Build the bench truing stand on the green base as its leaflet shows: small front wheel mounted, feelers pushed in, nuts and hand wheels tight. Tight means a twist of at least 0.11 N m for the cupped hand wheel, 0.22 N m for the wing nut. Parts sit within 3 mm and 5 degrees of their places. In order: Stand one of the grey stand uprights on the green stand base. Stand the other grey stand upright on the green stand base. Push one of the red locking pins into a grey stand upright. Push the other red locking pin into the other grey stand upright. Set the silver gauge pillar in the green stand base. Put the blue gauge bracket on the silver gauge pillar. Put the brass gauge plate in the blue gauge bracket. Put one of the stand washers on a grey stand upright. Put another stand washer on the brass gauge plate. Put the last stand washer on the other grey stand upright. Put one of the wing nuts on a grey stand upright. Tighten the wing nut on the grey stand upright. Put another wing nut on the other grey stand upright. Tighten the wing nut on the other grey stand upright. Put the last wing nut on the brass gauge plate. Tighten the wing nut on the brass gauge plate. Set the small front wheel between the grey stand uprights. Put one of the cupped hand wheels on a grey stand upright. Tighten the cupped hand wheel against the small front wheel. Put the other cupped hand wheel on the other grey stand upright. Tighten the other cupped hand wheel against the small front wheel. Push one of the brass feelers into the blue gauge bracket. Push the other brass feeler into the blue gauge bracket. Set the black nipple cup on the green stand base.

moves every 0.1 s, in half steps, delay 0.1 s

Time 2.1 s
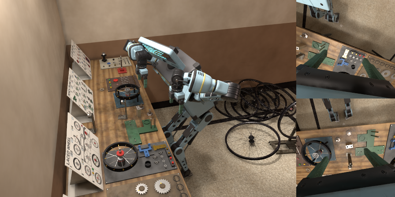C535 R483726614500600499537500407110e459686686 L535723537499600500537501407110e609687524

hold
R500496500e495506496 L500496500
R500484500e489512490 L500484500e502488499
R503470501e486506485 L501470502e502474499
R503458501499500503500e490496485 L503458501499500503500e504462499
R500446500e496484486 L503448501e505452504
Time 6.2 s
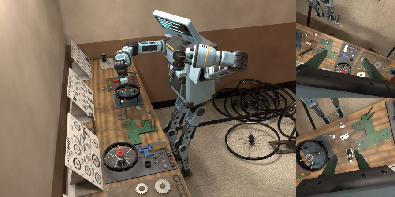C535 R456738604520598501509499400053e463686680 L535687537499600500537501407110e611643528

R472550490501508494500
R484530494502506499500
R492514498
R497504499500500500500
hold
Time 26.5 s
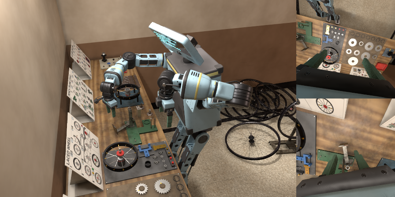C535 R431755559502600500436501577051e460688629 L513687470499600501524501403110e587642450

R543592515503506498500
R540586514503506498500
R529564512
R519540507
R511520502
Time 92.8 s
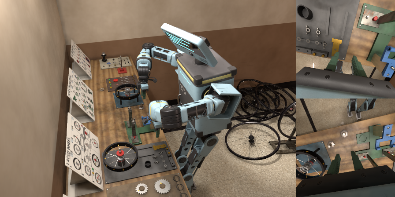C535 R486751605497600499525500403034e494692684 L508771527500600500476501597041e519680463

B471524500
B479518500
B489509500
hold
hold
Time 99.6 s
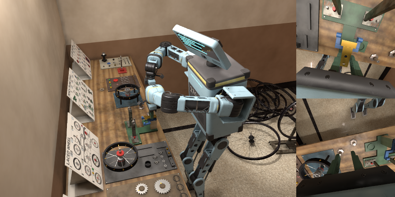C535 R496752621497600499525500403034e529693692 L497765565501600500476500597027e521685497

L500512500
L500510500
L500508500
L500508500
L498510501
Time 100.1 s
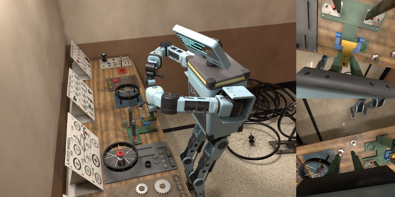C535 R496752621497600499525500403034e529693692 L498768565501600500476500597027e521687497

L500510500
L500508500
hold
hold
L500502500502500499510
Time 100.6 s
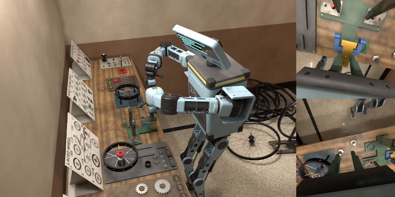C535 R496752621497600499525500403034e529693692 L497769565501600500476500597027e521688498

hold
hold
hold
L500496500
L501476497
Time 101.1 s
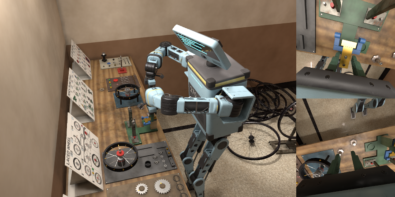C535 R496752621497600499525500403034e529693692 L497770565502600501476500597037e521688497

L502456492501502502500
L505452471506512506500
L512462445510524508489
L515472421515536512500
L520480410519540514500
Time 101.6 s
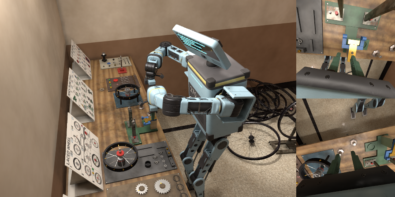C535 R496752621497600499525500403034e529693692 L499760557497600506489493599026e523682487

L519488416516536513500e540490383
L516494430513532513500e541496406
L514500438510530512500e542504415
L515506435510528512500e549510415
L518512421514532517500e567518401
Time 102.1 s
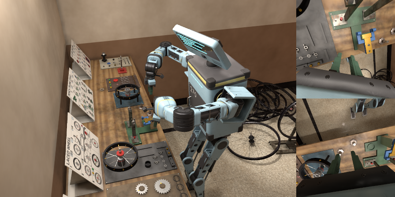C535 R496751621497600499525500403034e529693692 L504757538489597521520482596026e534680458

L519516409514538522500e586524391
L524526401514540525500e598532395
L522528402513540527500
L520534406511538528500
L519540409510536529500
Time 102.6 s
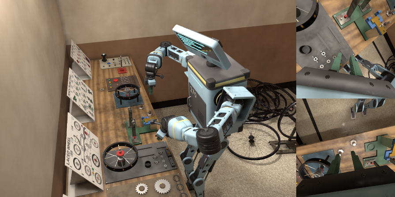C535 R496752621497600499525500403034e529693692 L510763514479590538555479581026e558687431

L521544415509532528500
L518546421508530526500
L513548429506528524500
L513548436505524523500e567540485
L513542444504520521500e561542491
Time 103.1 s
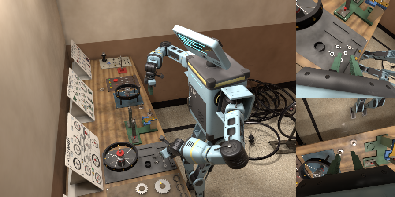C535 R496751621497600499525500403034e529693692 L515775491471580553580490559026e584696419

L510528457503514515500
L505516475501508509500
L502510489501506504500
hold
L500502500
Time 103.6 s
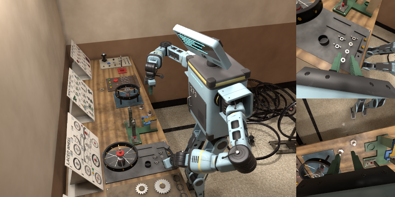C535 R496752621497600499525500403034e529693692 L517782482468574559587499549026e593703418

hold
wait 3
L497516499
L496530498498500501500
L496534498
L499528498
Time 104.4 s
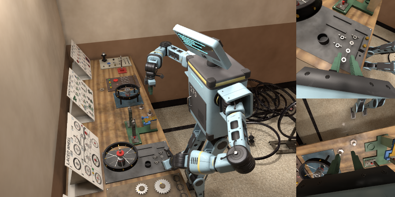C535 R496752621497600499525500403034e529693692 L517784482468574559587499549026e592704418

L500516500
hold
hold
L500500500500500500486
hold
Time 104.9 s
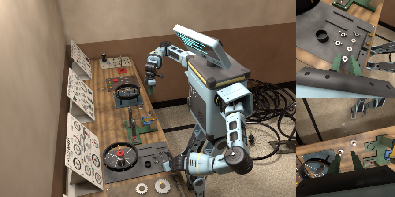C535 R496752621497600499525500403034e529693692 L517789481468575558587500549026e590706419

hold
hold
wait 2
L497478502
L489454509500498500500
L470440531500494500500
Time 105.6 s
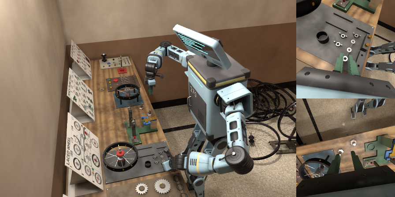C535 R496752621497600499525500403034e529693692 L516787481468575558587500549014e591705419

L454442554500492500500
L440444568500490500500e429478516
L436452573500490500500
L434462574500490500500
L439472571500490500500
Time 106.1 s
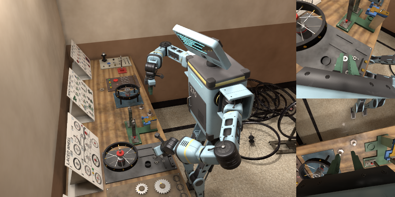C535 R496752621497600499525500403034e529693692 L503773495464575555584500555014e578700421

L447484561500490500500
L451494556500490500500e436502534
L445506565503490501500e430510546
L434516574501488502500e423524558
L432530578500488500500e426538565
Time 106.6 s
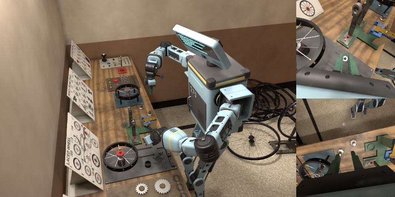C535 R496751621497600499525500403034e529693692 L486770515458575552578500563014e558700431

L434542574500488500500e433546570
L446542559501490502500e451542563
L460540545501494502500
L472538530
L482532519
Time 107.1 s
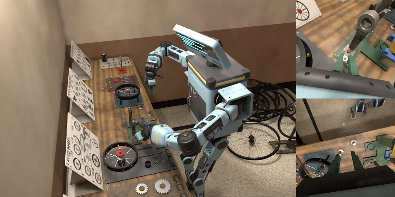C535 R496751621497600499525500403034e529693692 L471780531454574548572500569014e541710448

L488518510
L494508506
L498504501
hold
hold
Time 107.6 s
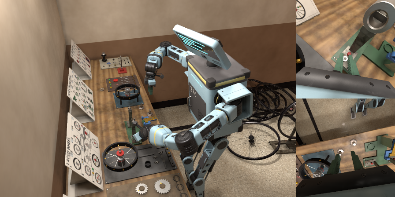C535 R496752621497600499525500403034e529693692 L468784533454574548572500569014e539713453

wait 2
L502502499499498498500
L501508497495498496500
L502512499492498496500
L500510500
L500510500
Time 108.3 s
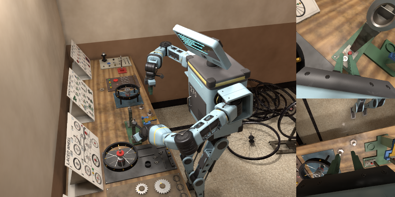C535 R496752621497600499525500403034e529693692 L469785533455576546571500570014e538713454

L499510498499500498500
L500510500
L500508500
L500506500
L500502500
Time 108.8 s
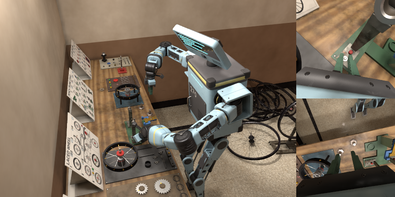C535 R496752621497600499525500403034e529693692 L469788533456578544571501570014e538715455

hold
hold
L500500500500500500509
hold
hold
hold
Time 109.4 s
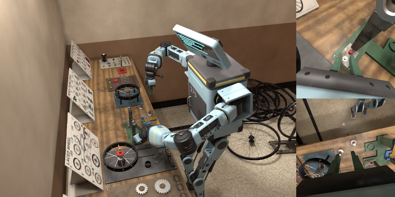C535 R496752621497600499525500403034e529693692 L469788533456578544571501570023e538715455

L503490498
L509470492
L510454486
L512450485500502500500e508464476
L516454485500504500500e510462475
L521464481500506500500
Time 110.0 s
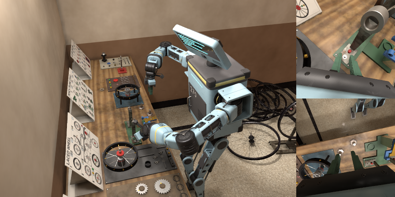C535 R496751621497600499525500403034e529693692 L471780531456578545571501570023e540710450

L534478468500512500500
L551488450500520500500
L565494436502526499503
L574496430502528499500
L574498430502526499500
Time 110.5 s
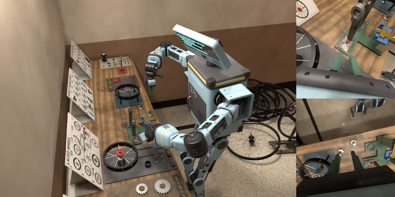C535 R496752621497600499525500403034e529693692 L482774520462578551581500559025e549702438

L574500430502524499500
L574502430503524501500
L574504430503526501500
L572512431503526501500
L568520436503526501500
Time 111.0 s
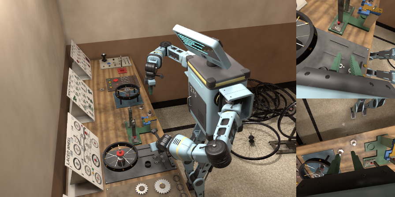C535 R496752621497600499525500403034e529693692 L503773501475576560592500539026e571702424

L552528452503520501500
L531536470503512501500
L513534487
L502520496500502500500
L500508500
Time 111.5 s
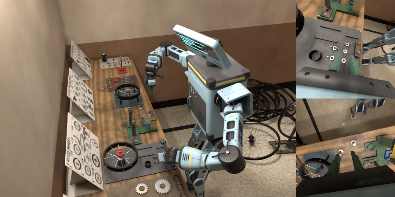C535 R496752621497600499525500403034e529693692 L515781490483574565597500525026e583706420

hold
hold
hold
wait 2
L500516500
L500530500
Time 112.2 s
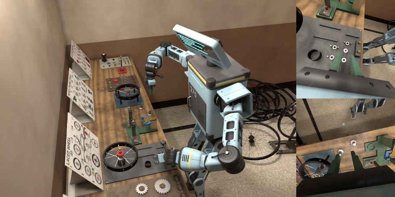C535 R496752621497600499525500403034e529693692 L515782490484574565597500524026e583707421

L500534500e486508504
L500528500e486506504
L500516500e493506504
L500504500e498502501
Le498500501
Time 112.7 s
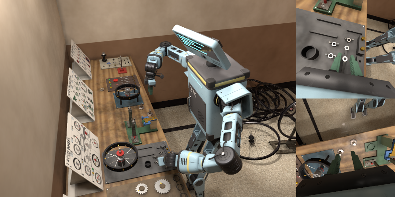C535 R496752621497600499525500403034e529693692 L515789490484574565597500524026e581709422

L500502500499500498500
hold
L502502499500500500486
hold
L500500500
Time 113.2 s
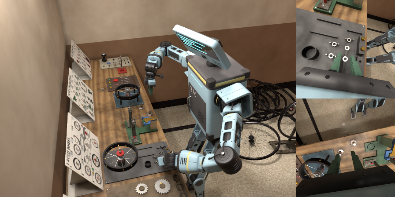C535 R496752621497600499525500403034e529693692 L515789490484575565597500524026e580709422

hold
hold
L500500500500500500496
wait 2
L499478506
L495456515500502500500
L490444543500506500500
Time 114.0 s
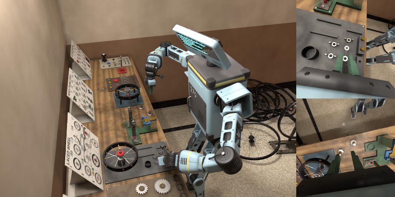C535 R496752621497600499525500403034e529693692 L515789490484574565597500524015e581708421

L485442572500508500500
L479444588500510500500
L476446595500510500500
L477450596500510500500e423478536
L478452598500510500500
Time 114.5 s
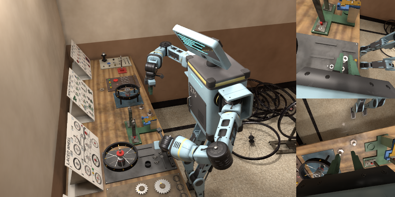C535 R496752621497600499525500403034e529693692 L510772509489575566599500517015e569704425

L478458598500510500500
L476464599500510500500
L474468603503510501500
L475472605503510501500e426488573
L476478606500512500500
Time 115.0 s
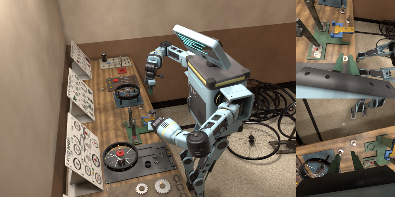C535 R496752621497600499525500403034e529693692 L503762536495575566600500507015e547700439

L475486605500512500500
L480498590501508502500
L488510573501506502500
L494518549
L499524532
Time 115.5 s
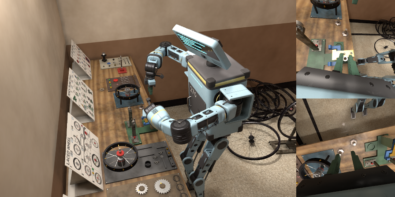C535 R496752621497600499525500403034e529693692 L497759562502575567600500498015e532700460

L500518514
L500508507
hold
L500502500
hold
